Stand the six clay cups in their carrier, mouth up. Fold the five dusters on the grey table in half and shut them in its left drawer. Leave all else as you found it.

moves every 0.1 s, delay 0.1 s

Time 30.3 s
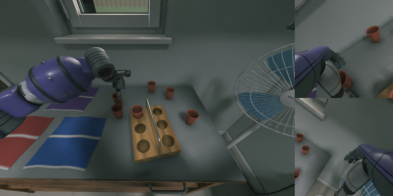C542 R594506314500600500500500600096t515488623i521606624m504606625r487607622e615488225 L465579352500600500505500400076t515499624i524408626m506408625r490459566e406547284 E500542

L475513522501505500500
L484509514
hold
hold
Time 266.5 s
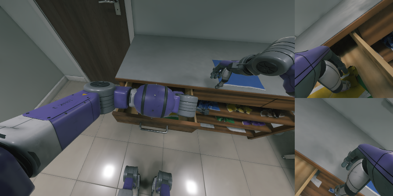C556 R581585333500600501511499599050t514514624i521579625m504579625r487580622e620537245 L541621320501600504489504401020t515470625i521436626m504435626r488435621e462568298 E508556

L502498499500484500500
L502498500500483500500e519501495
L502498500500483500500
L502497500500483501500
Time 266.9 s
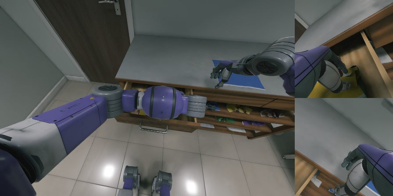C556 R581585333500600501511499599050t514514624i521579625m504579625r487580622e620537245 L541620320500600503513503401020t515470625i521436626m504435626r488435621e469569295 E508556

L502498499500483501500e519496496
L502498500500484500500e518492498
L502497500500485500500
L501498500500490500500
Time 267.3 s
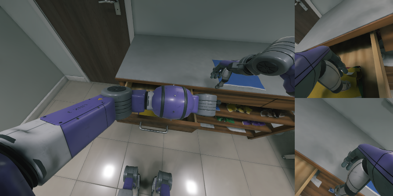C556 R581584333500600501511499599050t514514624i521579625m504579625r487580622e620537245 L542619320499600503537503407020t515470625i521436626m504435626r488435621e476568294 E508556

hold
hold
hold
L499501502501506500500
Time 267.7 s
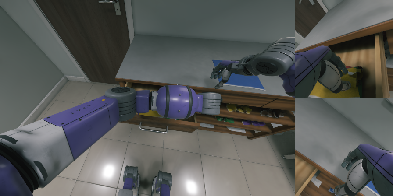C556 R581585333500600501511499599050t514514624i521579625m504579625r487580622e620537245 L542618320499600503545503411020t515470625i521436626m504435626r488435621e479568293 E508556

L499502505502511501500m500501500r500501500
L498503507503514501500e486496509
L498503506503514500500e485496509
L498503505503514500500e485497508
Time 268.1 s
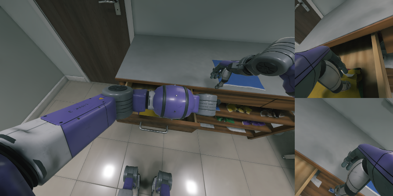C556 R581585333500600501511499599050t514514624i521579625m504579625r487580622e620537245 L542619322498600506533506406020t515470625i521436626m504436626r488436621e476567295 E508556

L498504505503514500500t500499500i500501500
L498505505503514500500
L499505504502514500500
L499506503502514501500
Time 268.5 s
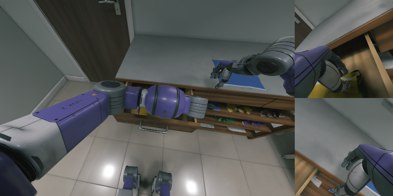C556 R581584333500600501511499599050t514514624i521579625m504579625r487580622e620537245 L541621324500599510513510401019t515470625i521436626m504436626r488436621e469566297 E508556

L499506503503514501500
L499506501503514500500
L499506501503513500500
L499507501501508500500e493497503
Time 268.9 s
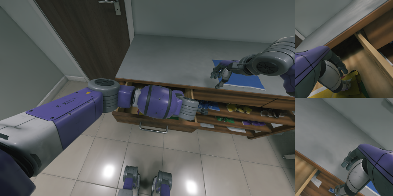C556 R581584333500600501511499599050t514514624i521579625m504579625r487580622e620537245 L541623325501599514492514401018t515470625i521437626m504436626r488436621e464566299 E508556

L500507501
L500508500
L500509499
L500510500
